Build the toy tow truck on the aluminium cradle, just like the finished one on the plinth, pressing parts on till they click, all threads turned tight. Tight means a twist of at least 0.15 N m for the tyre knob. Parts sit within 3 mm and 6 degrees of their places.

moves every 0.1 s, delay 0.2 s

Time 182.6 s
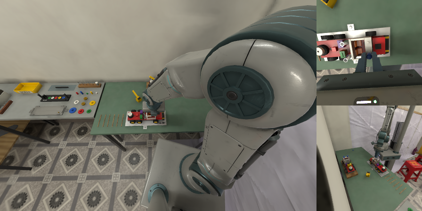C557 R497644330499599516600501502014e532519273

hold
hold
hold
R501501500
R501502500
R501502500
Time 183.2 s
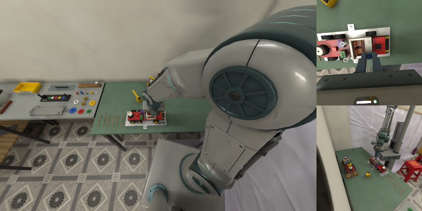C557 R497643330499599516600500502014e533518272

R501501500500500500515
hold
hold
hold
R502499500
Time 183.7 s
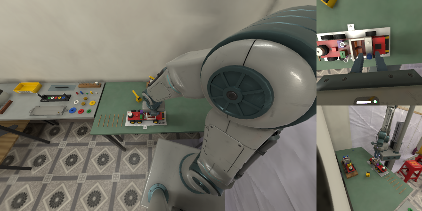C557 R497644330499599516600500502029e532519272

R502489500
R503477500
R509471502
R518472505
R534478510499500500500
R549485514498500500500
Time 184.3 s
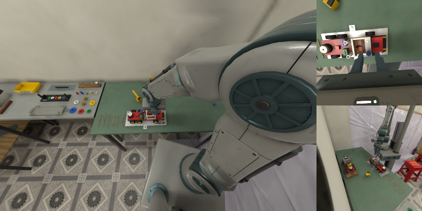C557 R498636330499599516600500502029e538517268

R559494517497500500500
R561501518498501500503
R562507518498501499500
R561510517497500499500
R561513518497500500500
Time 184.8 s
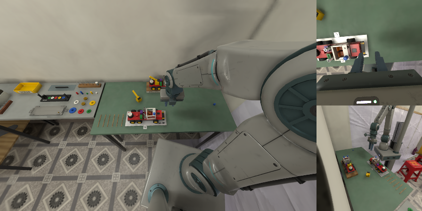C557 R522629337499599513600501501032e546516263

R561514518497500500500
R561515517497500499500
R560516517497500499500e496510538
R559517517498500500500e499512540
R559517517498500500500
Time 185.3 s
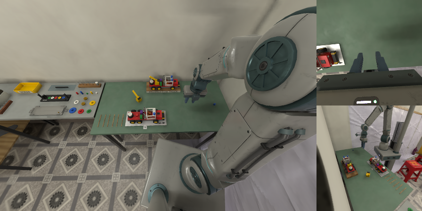C557 R553635346500600508600500501032e547518275

R560517517498500500500
R560518517498500499500
R559519517498500499500
R557521517498500500500
R551524515498500500500
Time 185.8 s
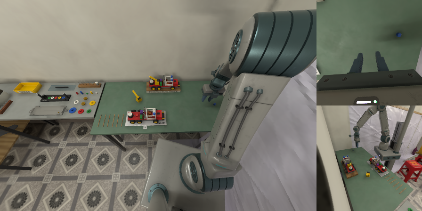C557 R584643354500600503600500501032e553525296

R542526511
R526523507
R513518504
R505511501
hold
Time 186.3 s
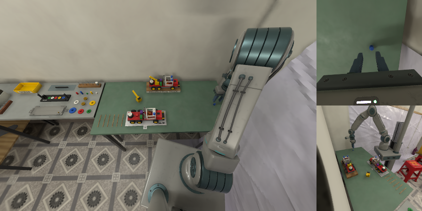C557 R607655360500600500600500501032e565537312

hold
hold
R501511500
R501520500500501500500
R501523500
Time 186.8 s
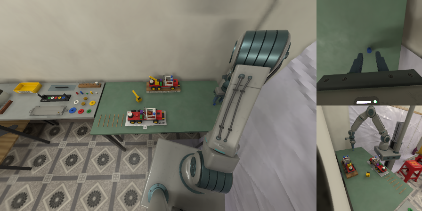C557 R608657361500600500600500501032e567538313

R501518500
R501512500
R501508500500500500468
hold
hold
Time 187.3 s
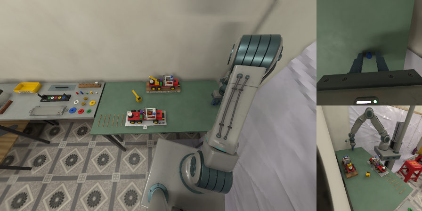C557 R608666361500600500600500500032e569543317

hold
R501500500
R499492499
R495483498
R481476495
R465474492e464477480
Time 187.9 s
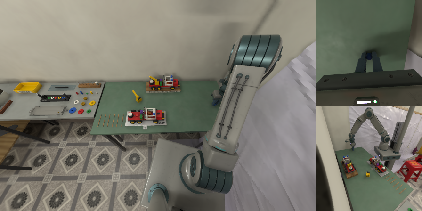C557 R608665361500600500600500500014e568542317

R449476489
R440480486
R437484485499499500500
R436486485
R436487485
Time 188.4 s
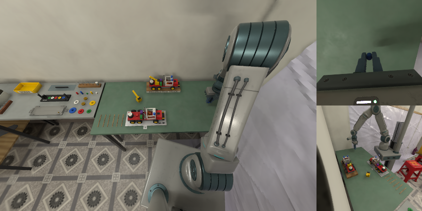C557 R588653357501600501600499500014e554531306

R436487485
R436487486
R436487486500499501500
R436487485
R436487485
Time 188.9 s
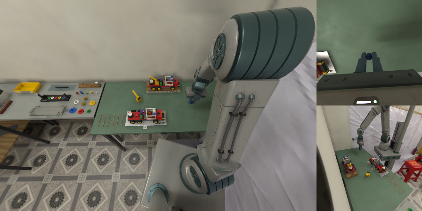C557 R554645350501600500600499500014e541523290

R436487486
R436488486
R437491486
R439495486e475504496
R451501489
